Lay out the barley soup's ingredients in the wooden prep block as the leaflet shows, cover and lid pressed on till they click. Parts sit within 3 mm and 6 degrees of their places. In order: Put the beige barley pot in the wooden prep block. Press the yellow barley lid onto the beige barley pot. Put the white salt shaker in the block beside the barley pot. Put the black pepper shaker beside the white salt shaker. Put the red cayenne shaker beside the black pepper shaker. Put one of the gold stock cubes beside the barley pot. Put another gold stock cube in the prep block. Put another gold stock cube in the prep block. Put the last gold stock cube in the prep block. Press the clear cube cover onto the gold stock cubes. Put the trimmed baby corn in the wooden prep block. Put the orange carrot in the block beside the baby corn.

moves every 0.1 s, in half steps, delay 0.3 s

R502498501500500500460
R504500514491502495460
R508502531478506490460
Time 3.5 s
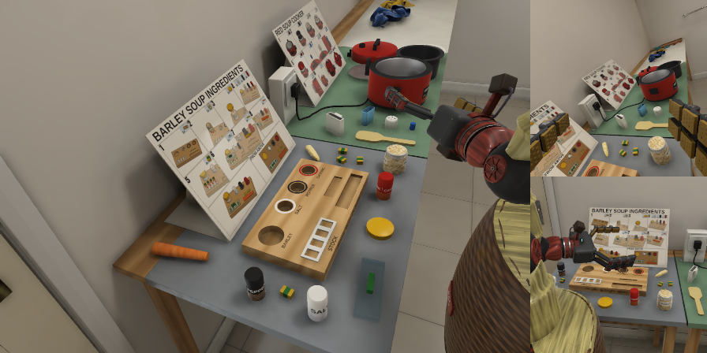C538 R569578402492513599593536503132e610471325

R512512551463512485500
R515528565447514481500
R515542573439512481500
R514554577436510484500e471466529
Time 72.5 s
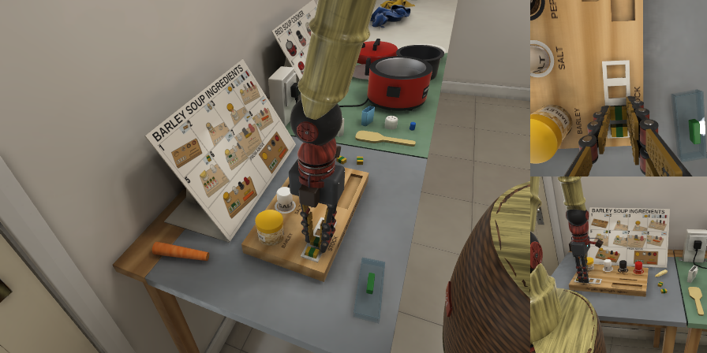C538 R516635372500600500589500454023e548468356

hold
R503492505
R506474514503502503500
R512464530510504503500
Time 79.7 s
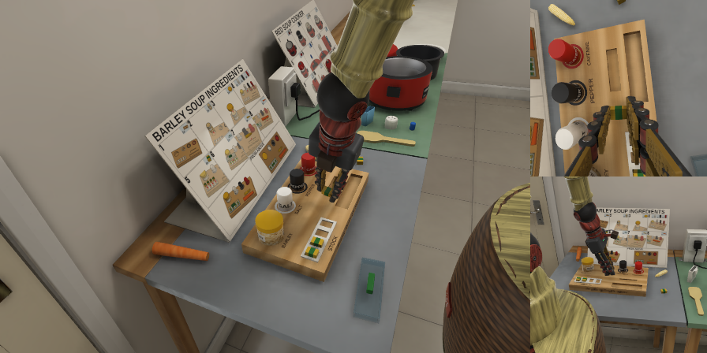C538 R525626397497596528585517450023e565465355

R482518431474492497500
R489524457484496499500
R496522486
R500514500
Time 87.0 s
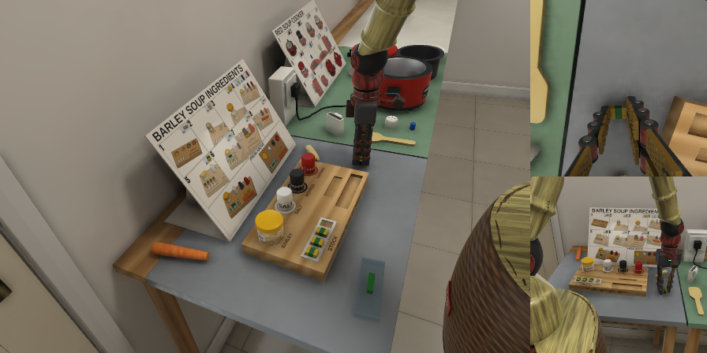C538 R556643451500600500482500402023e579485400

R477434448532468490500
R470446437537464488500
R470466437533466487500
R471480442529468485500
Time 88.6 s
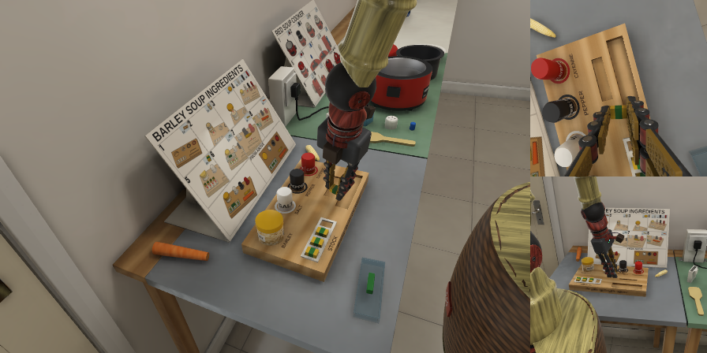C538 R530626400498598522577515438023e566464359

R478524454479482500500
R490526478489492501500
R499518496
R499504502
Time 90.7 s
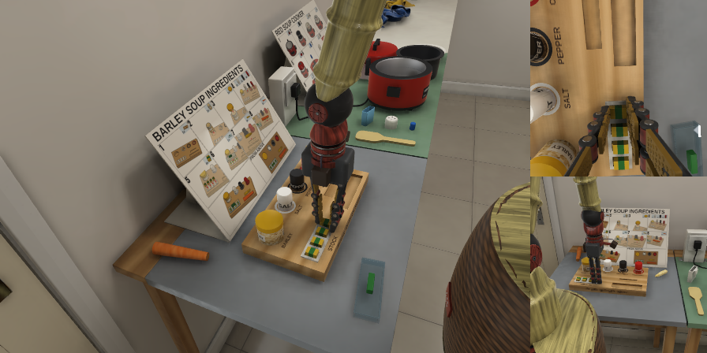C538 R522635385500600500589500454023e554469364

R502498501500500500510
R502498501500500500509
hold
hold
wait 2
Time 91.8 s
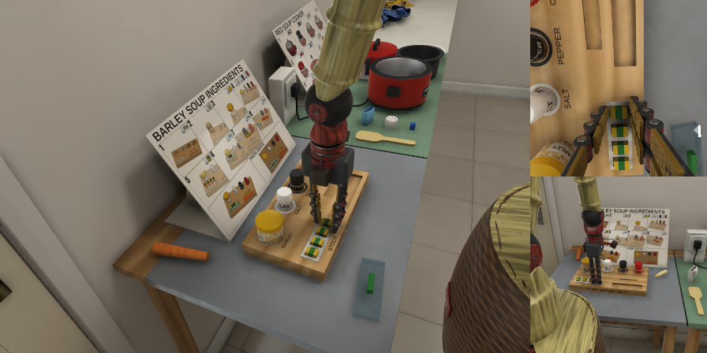C538 R522635385500600500589500454032e554469364

R526466445522494502500
R529474429524494505504
R537484413520492504500
R543494400512490501500
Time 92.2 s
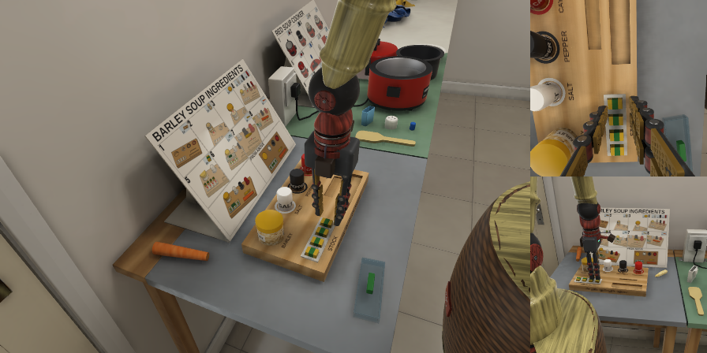C538 R524627382499600505589503455032e560462357

R547500393495490495500
R548506397482492489500
R538514419480494488500
R526516445486496490500e466504495
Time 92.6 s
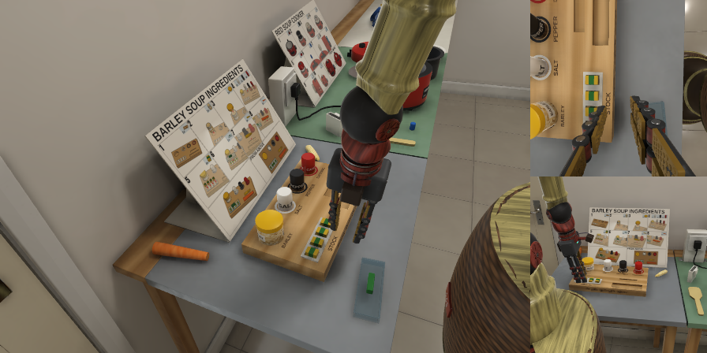C538 R531624365496598519592511462036e569459339

R516510471e482508499
Re489504503
hold
hold
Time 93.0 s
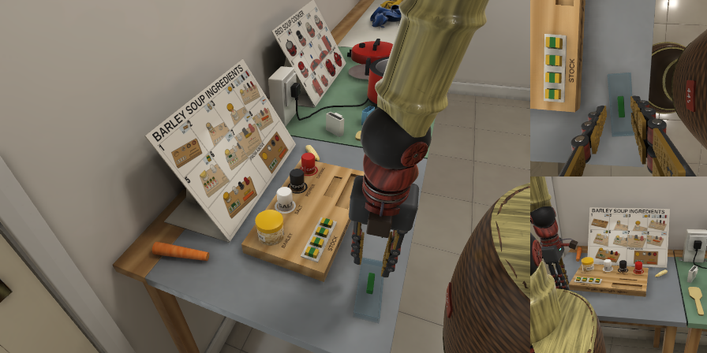C538 R538626347502599510594501466036e565457334

hold
hold
hold
R501498502
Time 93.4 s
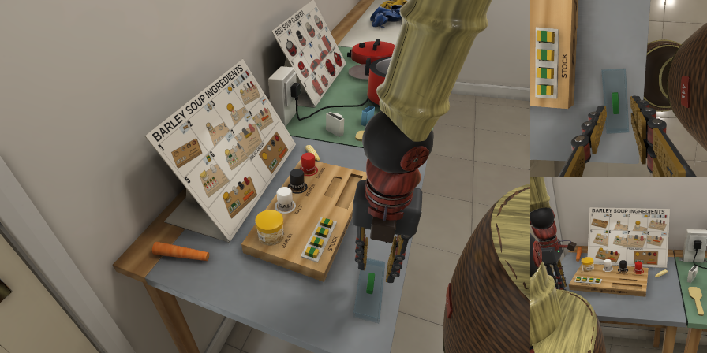C538 R539626346503600509594500466036e564457334

hold
hold
R499514502500498500500
R497532503
R499546504498496499500
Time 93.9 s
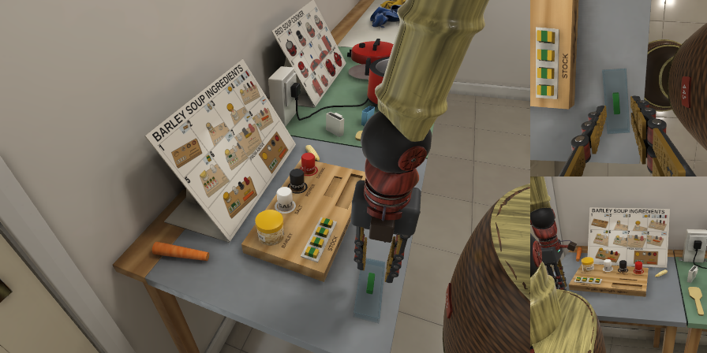C538 R539627346503600509594500466036e564457335

R499548504499496502488
R501540502499498502500
R504526501499500502464
R504510501
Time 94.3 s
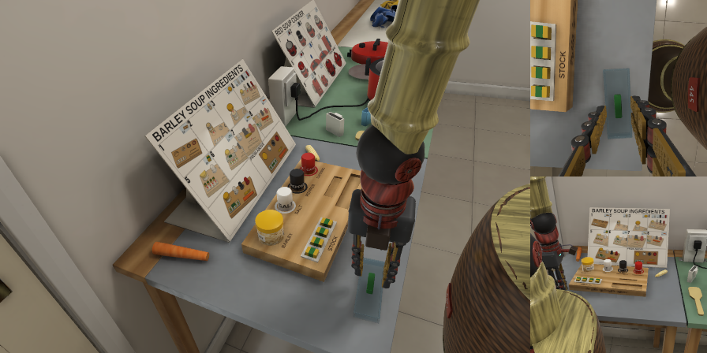C538 R538633347503600508595499468036e559462336

R502502501
hold
hold
hold
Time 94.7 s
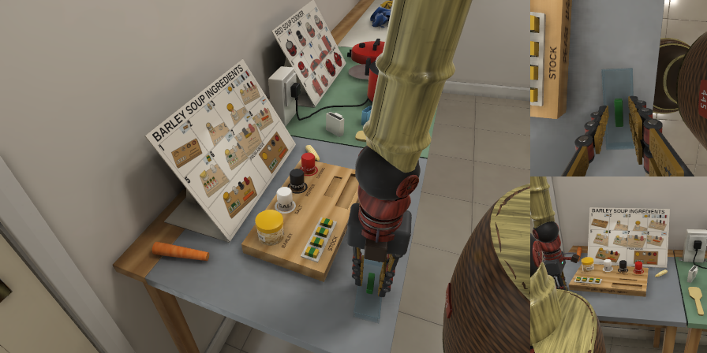C538 R538639347503600508595500468026e556468337

hold
hold
R502494501
R501474502502500501500
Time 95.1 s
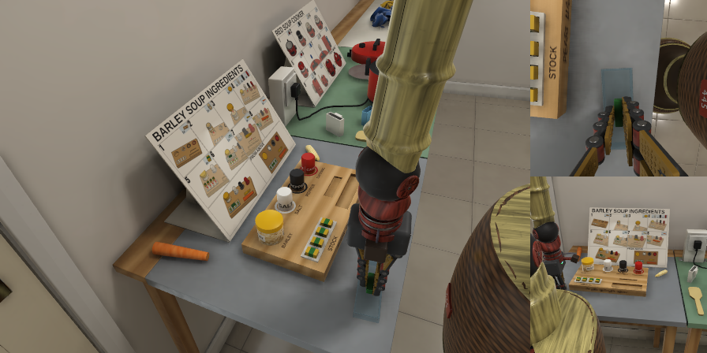C538 R538640347502600508595500468011e556468337

R497452510504502501500
R478434533510506507500
R460432559514510510500
R439444584510514507500
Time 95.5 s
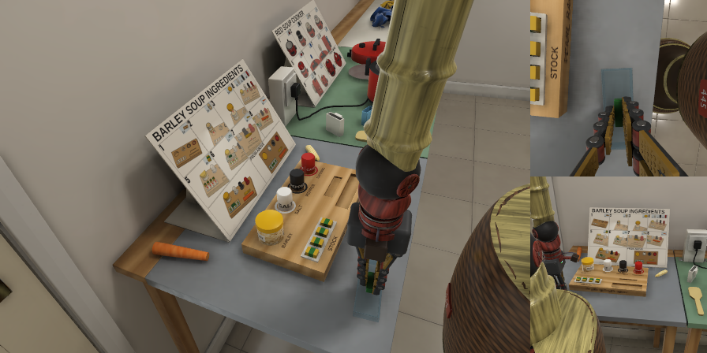C538 R538638347502600508595500468011e557467337

R426462600504516501500
R426484600493514494500
R436498586486512490500
R462516554490508493500
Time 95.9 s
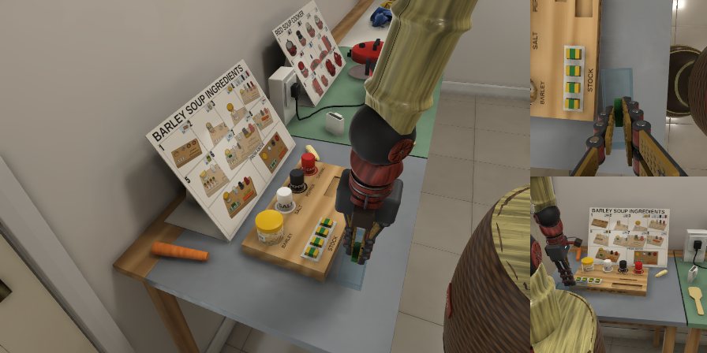C538 R530625357497599515592508463011e566459338

R487524525496502499500
R503518505
hold
hold
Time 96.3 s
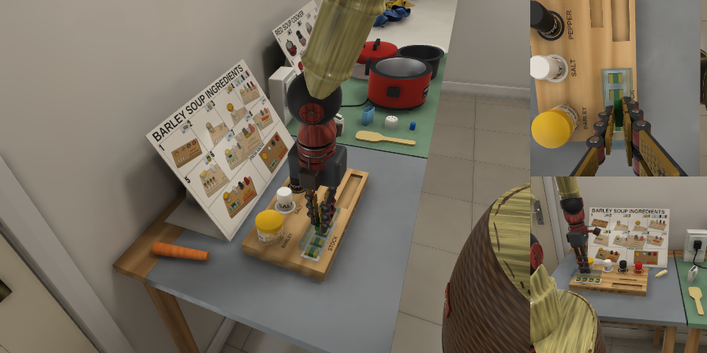C538 R517625375505600507589499455011e557462350

hold
hold
R502498499500502500500
R503500497500504500500
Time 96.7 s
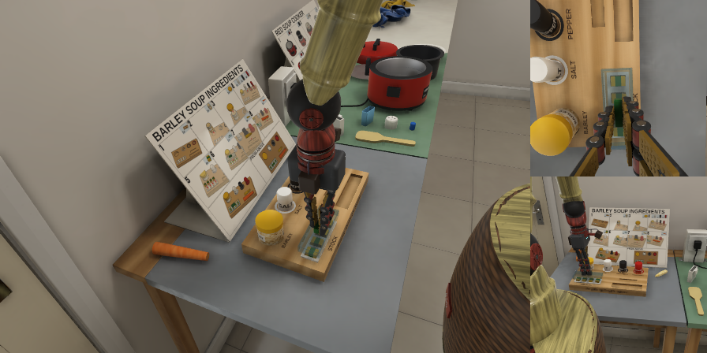C538 R517627375504600508589500455011e555464351

R503504497
R501506498
R502508501
R502508501
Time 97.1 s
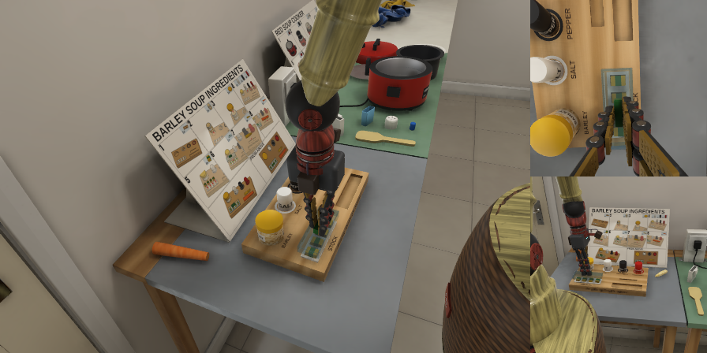C538 R517627375504600508589500454011e555464351

R502508501
R502506501
R502508501
R502508501
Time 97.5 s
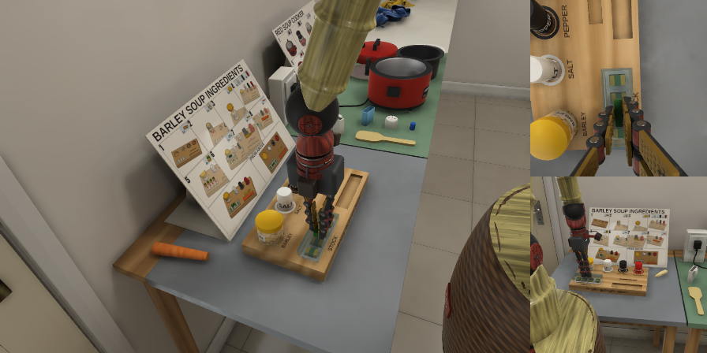C538 R517630375504600508588500453011e553466352

R502512501
R502516499
R504518499
R502516501
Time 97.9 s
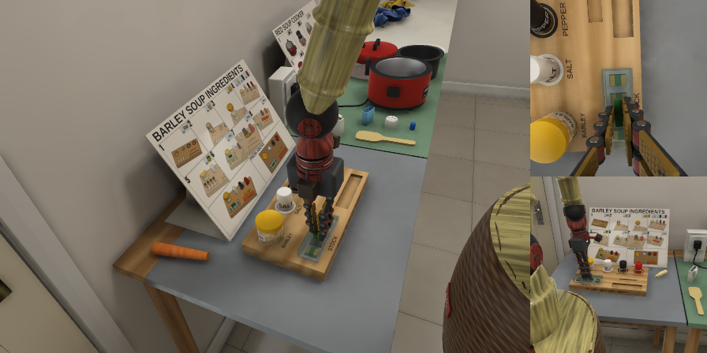C538 R517631375504600507589500453010e552467352

R500516500
R500498500
hold
hold
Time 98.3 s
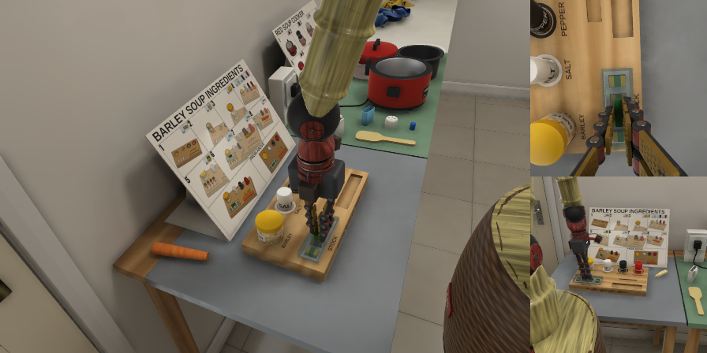C538 R517632375503600508588501453010e552467352

hold
hold
hold
R502496501
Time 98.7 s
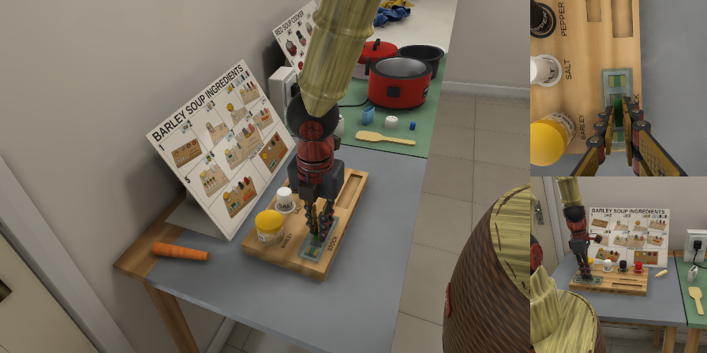C538 R517632375504600508588500453011e552467352

hold
hold
hold
R502496501500500500500
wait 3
R502496501500500500511
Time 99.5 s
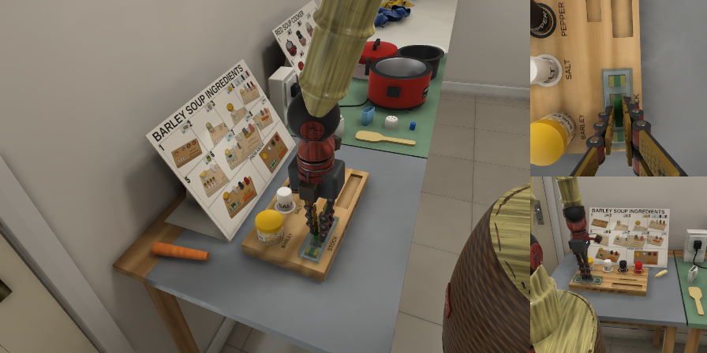C538 R517632375503600508588501453011e552467352

hold
hold
hold
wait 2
R504494501
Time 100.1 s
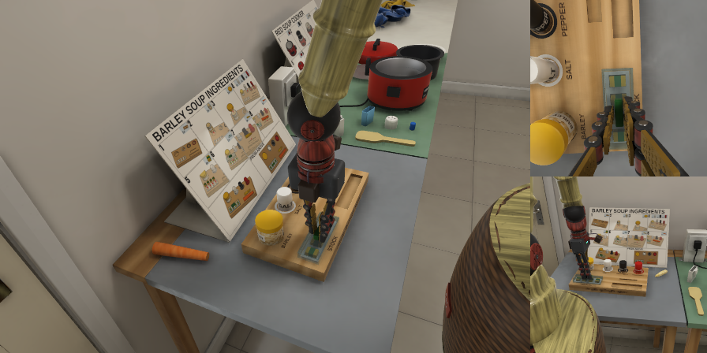C538 R517632375503600508588501453017e552467352

R502472507502508501500
R501450519507518504500
R502442551516536511500
R509448579524552517516
R507462591529560523500
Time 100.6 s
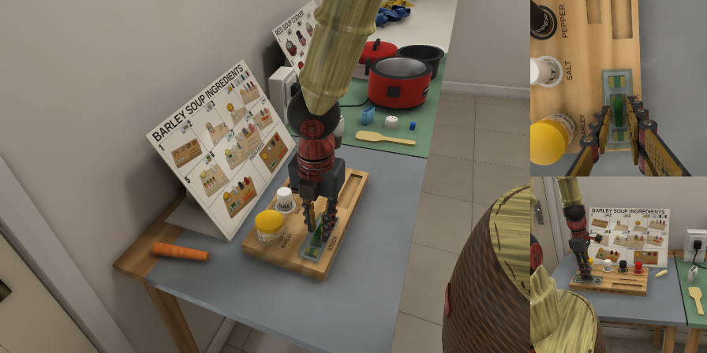C538 R517630375504600508588501452022e554466352

R506474589530558525500
R504480587528558527500
R503482590525564536500
R506484597520570545500
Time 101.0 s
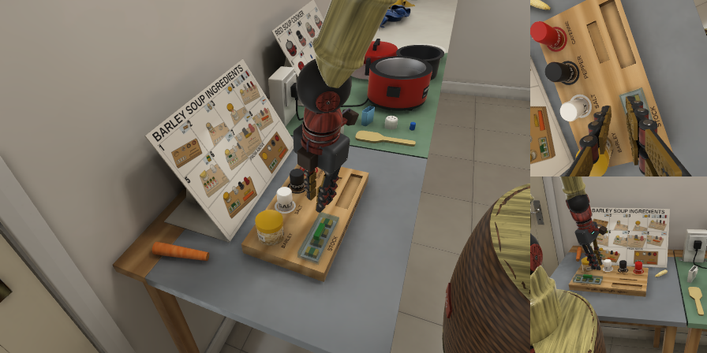C538 R518620389498597522566518428022e564461350

R507488600510572551500
R506490602500572552500
R508496598485570546500e526532534
R507498591474566538500
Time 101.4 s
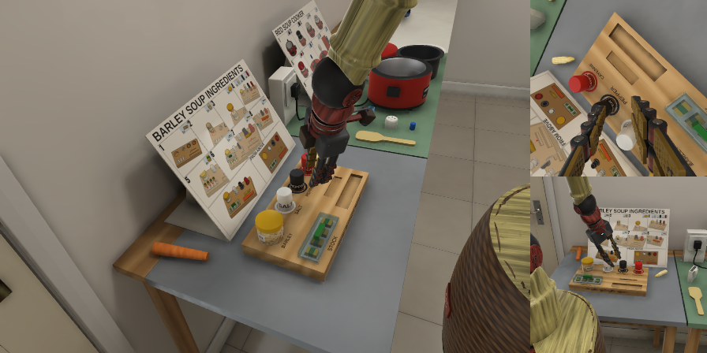C538 R519617408489591541521542412038e574466350

R505498576474554526500
R504500559475542514500
R505500549477536508500e471492567
R506500545477536508500e485510552
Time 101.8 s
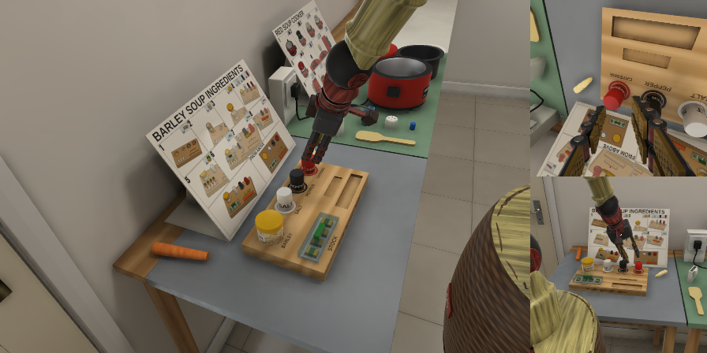C538 R520616428481589540464532412038e579471357

R506498560470544504500
R509504579461558497500
R506522597457566492500
R506536602460568487500
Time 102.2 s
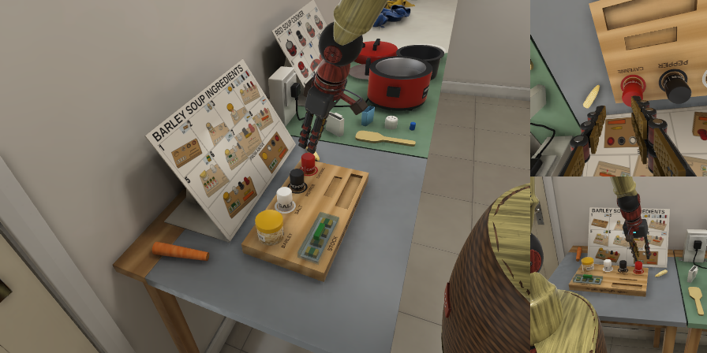C538 R521617440483594529438513423038e574468371

R507548577473552486500
R507556535488528492500
R506544502
R505518491504502499500
